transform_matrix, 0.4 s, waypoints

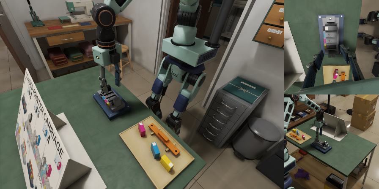R 554 39 146, 1 0 -100, -98 -21 -1, 61. Base. Camera 771 513 530, -49 -58 -65, -78 62 4
matrix: 0.214 -0.977 0.011 0.554 -0.977 -0.214 0.003 0.039 -0.001 -0.012 -1.000 0.146; gripper: 0.061
base: 0.000 0.000 0.000

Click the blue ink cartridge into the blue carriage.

matrix: 0.635 -0.772 0.011 0.554 -0.772 -0.635 0.001 0.205 0.006 -0.009 -1.000 0.146; gripper: 0.058
